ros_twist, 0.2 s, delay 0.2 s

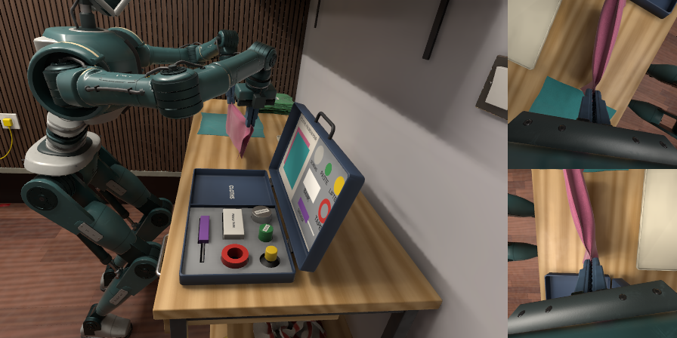R 493 -112 155, -5 25 -97, 97 22 1, 3. L 445 109 156, 9 -25 -96, -97 -22 -3, 3. Base. Camera 374 -997 474, 14 87 -47, 99 -11 8

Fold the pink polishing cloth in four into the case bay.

right_twist: {linear: {x: 0.172, y: 0.165, z: 0.009}, angular: {x: 0.17, y: -0.22, z: 0.93}}
right_gripper: {position: 0.005}
left_twist: {linear: {x: -0.014, y: 0.056, z: 0.015}, angular: {x: 0.14, y: -0.22, z: 0.92}}
left_gripper: {position: 0.000}
cmd_vel: {linear: {x: 0.000, y: 0.000}, angular: {z: 0.00}}
